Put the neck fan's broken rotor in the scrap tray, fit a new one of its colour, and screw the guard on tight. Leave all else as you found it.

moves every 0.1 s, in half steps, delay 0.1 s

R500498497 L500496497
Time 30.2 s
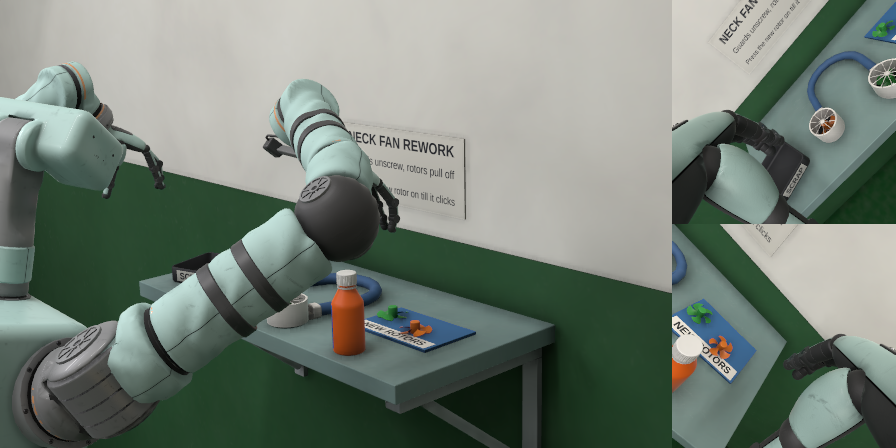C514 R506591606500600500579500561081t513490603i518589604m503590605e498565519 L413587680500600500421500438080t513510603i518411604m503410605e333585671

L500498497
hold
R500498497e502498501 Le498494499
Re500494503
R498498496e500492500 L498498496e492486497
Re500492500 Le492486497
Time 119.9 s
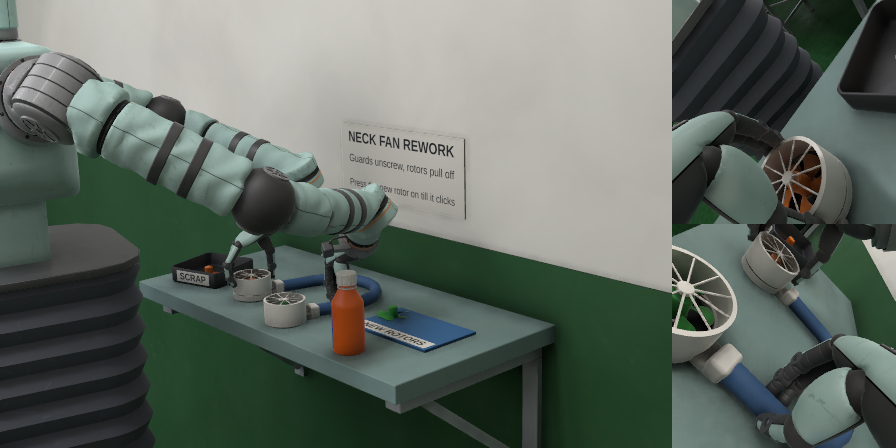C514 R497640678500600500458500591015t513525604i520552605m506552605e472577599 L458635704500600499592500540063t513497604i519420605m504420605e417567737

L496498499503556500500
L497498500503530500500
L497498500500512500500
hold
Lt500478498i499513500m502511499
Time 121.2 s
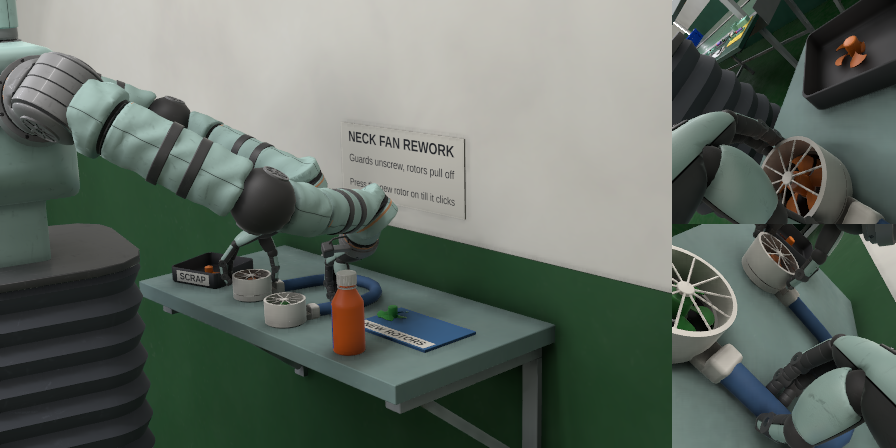C514 R497640678500600500458500591015t513525604i520552605m506552605e472577599 L458635703500600500600500504069t512500604i519417605m504418605e420567729

Lt500511499i500495499m501493500
Li500496499
hold
hold
Lt500499500
L497498500500492500500e503494500
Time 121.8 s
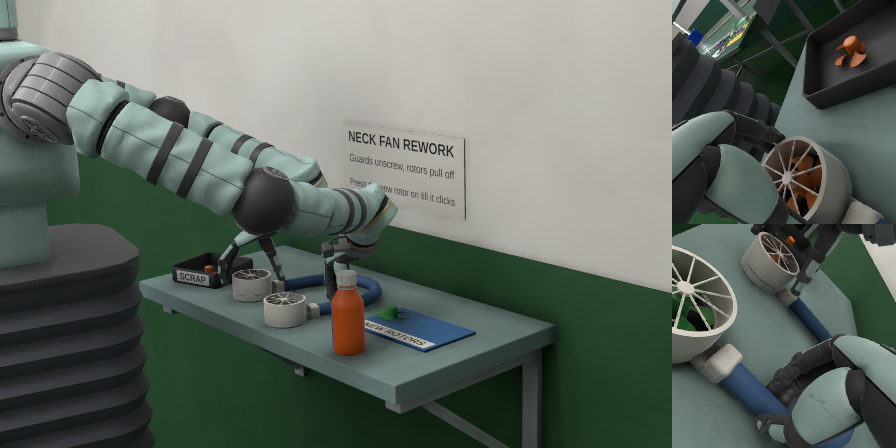C514 R497640678500600500458500591015t513525604i520552605m506552605e472577599 L458635703500600500600500504080t512511603i520411604m505410605e420567729

L497498500500478500500
L496496502501454498500
L496496502500430500500
L496498502500416500500
L498498503500408500500
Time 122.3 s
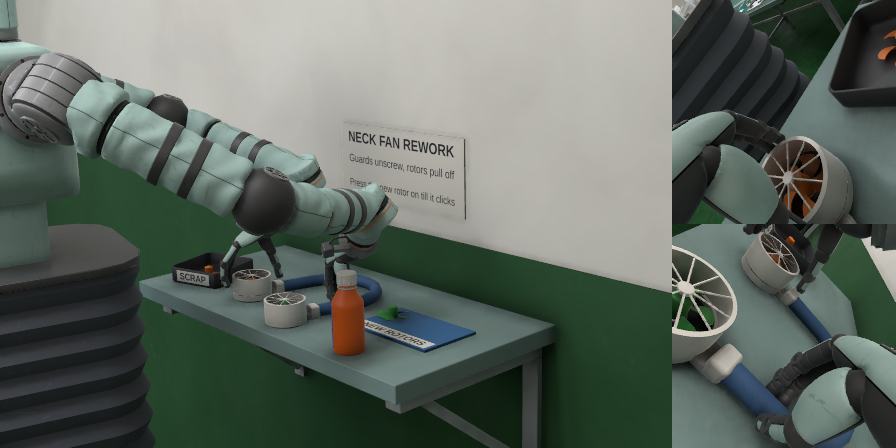C514 R497640678500600500458500591015t513525604i520552605m506552605e472577599 L458635703500600501590500544080t512510603i520411604m505410605e418567734

L496496502498402499500
L496496502498400499500e446506577
L497498500498402499500
L496498499498402499500
L496496499500402497500
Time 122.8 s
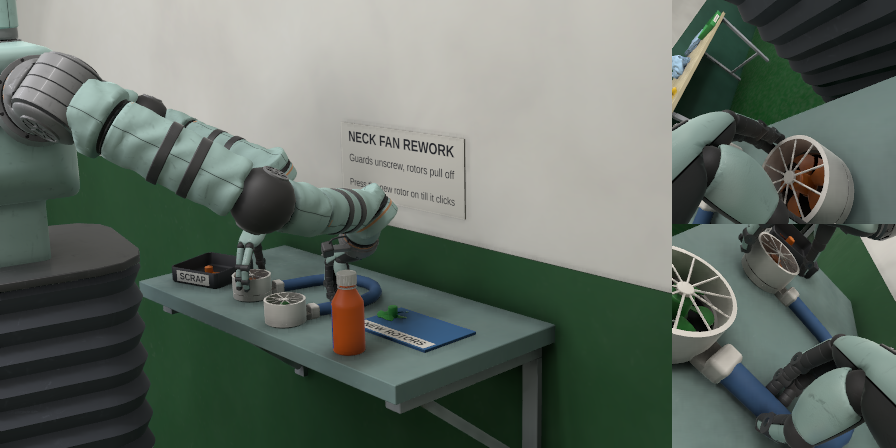C514 R497640679500600500458500591015t513525604i520552605m506552605e472577599 L458636704499600501509499600080t512510603i520411604m505410605e401569757

L497496500500402497500
L497498498500402500500
L496498495498406499500e470492525
L495496494498412499500e459534510
L496496495498414499500
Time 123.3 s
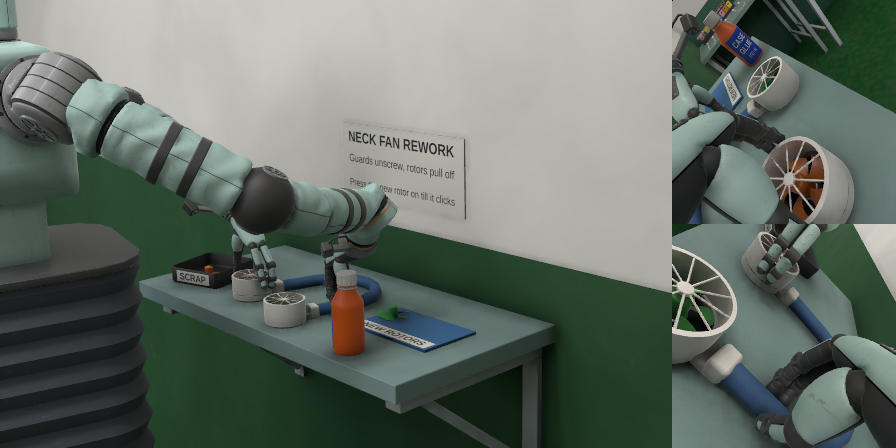C514 R497640679500600500458500591015t513525604i520552605m506552605e472577599 L457635703499600501433499575080t512510603i520411604m505410605e393566766

L500496497500428497500
L500496500501450496500
L500496500501472498500
hold
L498498499500498500500
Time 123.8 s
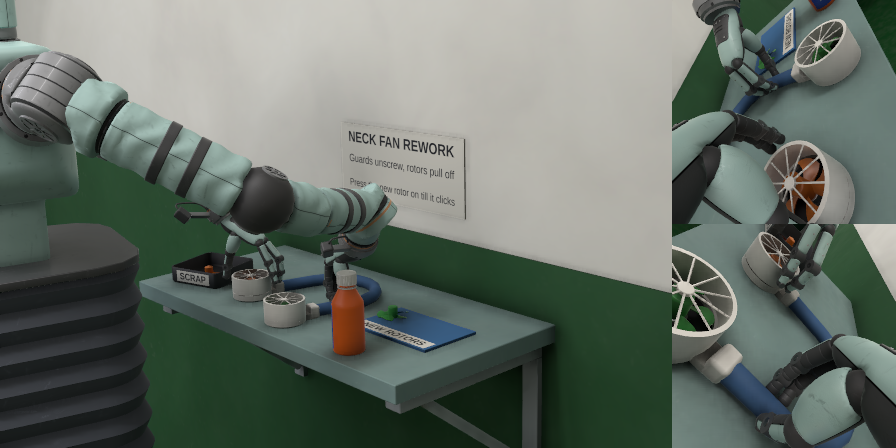C514 R497640679500600500458500591015t513525604i520552605m506552605e472577600 L457635703500600500406500534080t512510603i520411604m505410605e385578764

hold
hold
hold
L498498499
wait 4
Rt503527489i497486494m499488494 Lt500490501i500509501m500506500
Rt504533484i497482492m499484492 Lt500484501i500514501m500511500
Lt500486501i501514501m500513500
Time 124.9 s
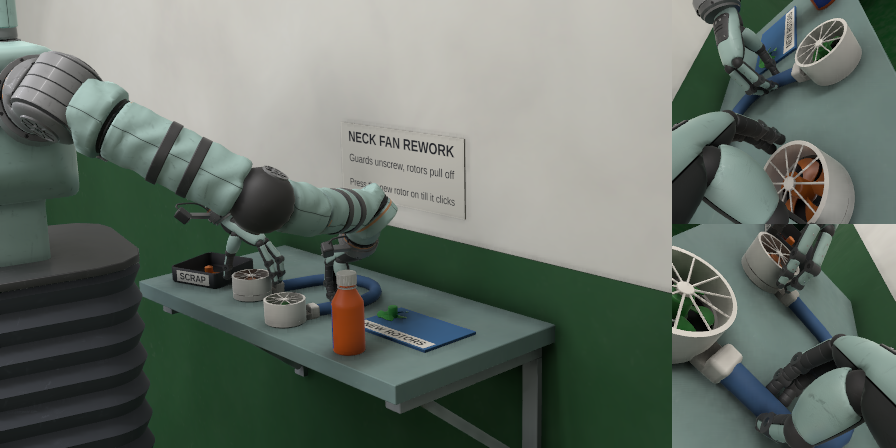C514 R497640679500600500458500591014t513525604i520552605m506552605e472577599 L458635703500600500406500534080t512508603i519413605m505412605e385579764

Rt504534483i497482492m498484492 Lt500498500i501505500m500512500
Rm497484492 Li500500501m500505500
Lt500485501i499507501m500504500
Lt501468498i499514500m500511499
Lt503455492i499521499m500518498
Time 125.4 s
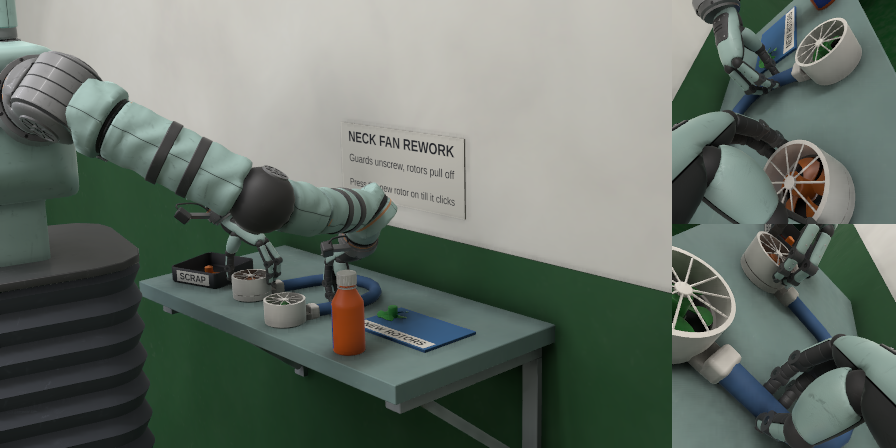C514 R497640679500600500458500591013t513525604i523551605m505551604e472577599 L457635703500600500406500534065t513500604i520423606m505423605e385579764

Rt504535482i494483493m499485492 L498498499500506500500m500518497
L498498499500520500500
L498500499502544501500t503458491m500519497
L496500499502572501500i497521498
L497500500500588500500
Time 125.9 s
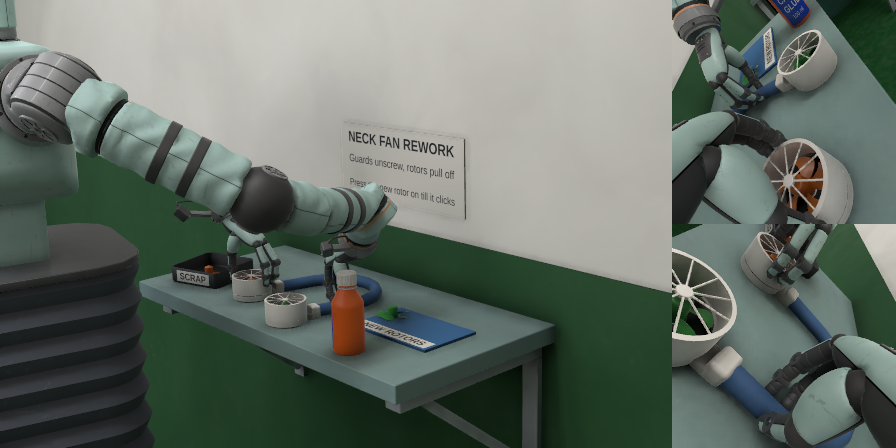C514 R497640678500600500458500591013t512525604i521551605m502551605e472577599 L457635703499600501417499556062t513498605i521423606m505422605e387574765

L500500503499592502500e543460491
L500500503502594501500
L497498500499602502500t501460492i498523499
Rt506535482i496482492 L496498499499606502500
L497498498499606502500
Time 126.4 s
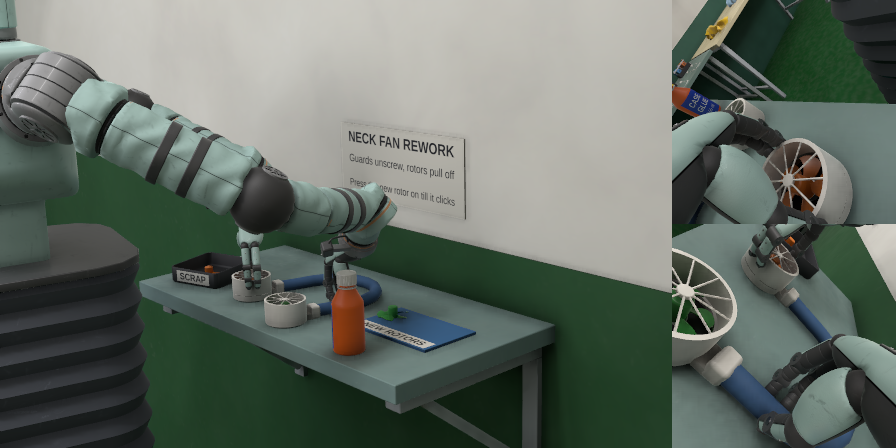C514 R497640679500600500458500591013t512525604i521551605m502551605e472577600 L457635703500600501494499600062t513497605i520422605m504422605e398566762

L498498499500606500500
L498498499500604500500
L497498498502596501500
L496498499502584501500
L496498502502572501500
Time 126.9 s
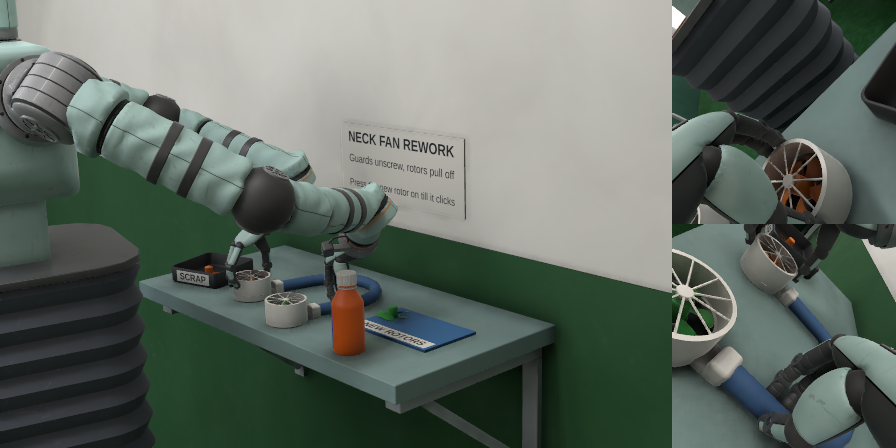C514 R497640679500600500458500591013t512525604i519551605m502551605e472577599 L457635703500600499578500563063t513498605i520422605m504422605e413567743

L496498502503560500500
L496498502503552500500e521490463
L496498502502548501500t498459492
L496498502502542501500
L494498501502532501500t494459491i500522499
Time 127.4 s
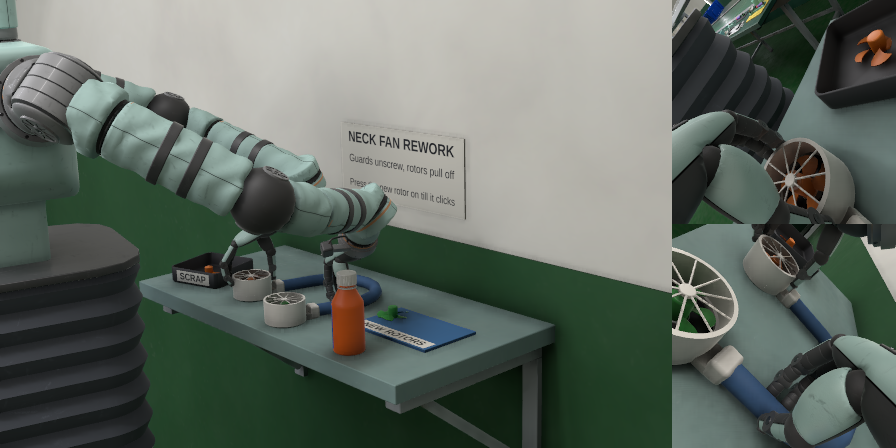C514 R497640679500600500458500591013t512526604i519551605m502551605e472577599 L457635703500600499599500516062t518498605i519423605m504424605e419565732

L494498501502520501500
Rt504534482i497481491m503484491 L494498501500512500500t489458491m503516497
hold
Lt486458491i501521499
Rt504534483i501482492m497485493
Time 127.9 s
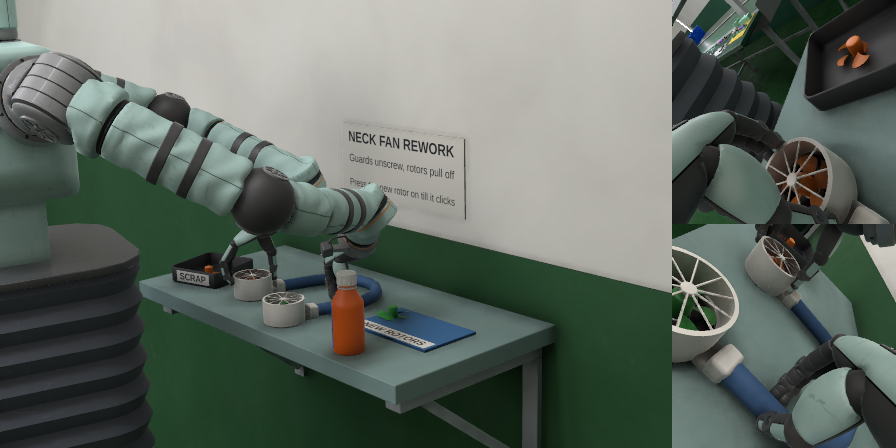C514 R497640678500600500458500591013t513526604i516551605m507551605e472577599 L457635704500600499600500506062t521499604i518423605m503425605e420565730

L496498499503508500500t484458491
L496498499503516500500
L494498498502522501500t482457490i501520499
L494498498500518500500
Lt479457490m504515498
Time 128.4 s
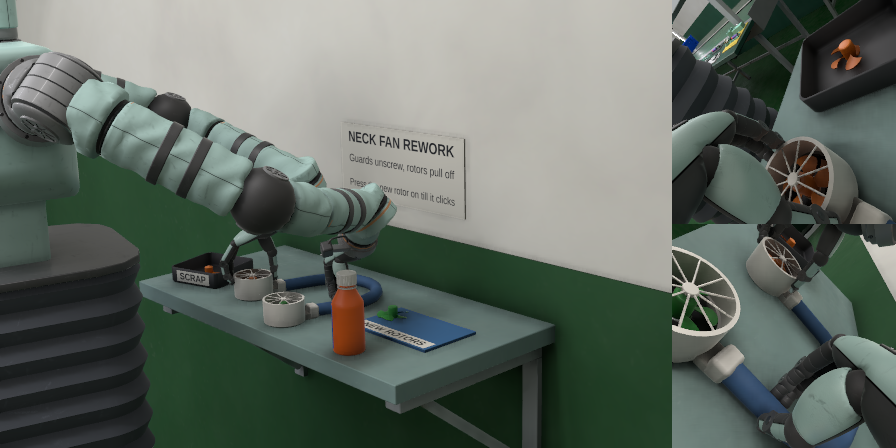C514 R497640678500600500458500591013t512526604i515551605m505551605e472577599 L458635704500600500600500499061t523499604i519424605m503426605e420565729

hold
Rt503534483i502481492m500484492
Rt501524491i502485495m500490496 Lt490469497i501513500m502510499
Rt500506499i499497499m499497499 Lt496493501i500503501m501502500
Rt498500500i495501500m497500500 Lt499501500i500499500m500499500
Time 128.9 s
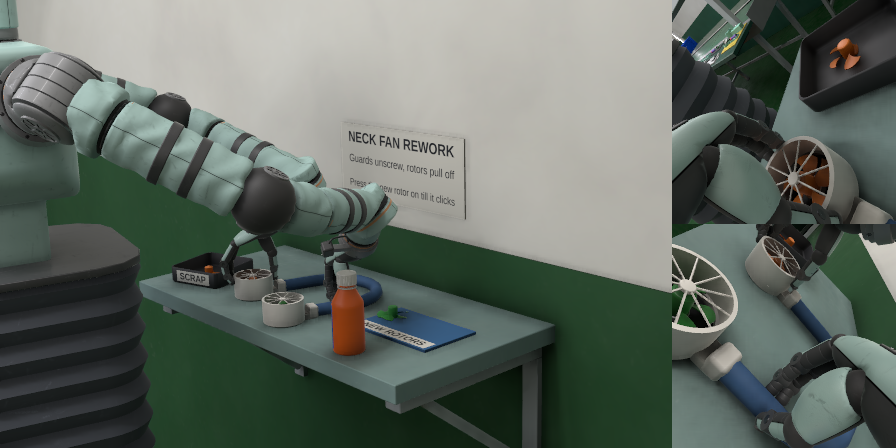C514 R497640679500600500458500591014t514525604i520552605m507551605e472577599 L458635704500600499600500499062t524499604i519423605m503426605e420565729

Rt498499500i496501500m499501500 Lt498501500i500499500m500498500
Rt499499499i498501499m499502499 Lt497501500i500498500m500497500
Rt499498499i499502499m499502499 Lt497501500i500497500m500497500
Rt500494500i499508500m500507500 Lt495506500i500493500m500493500
Rt500489500i501511501m500511501 Lt492509500i501491499m501490500
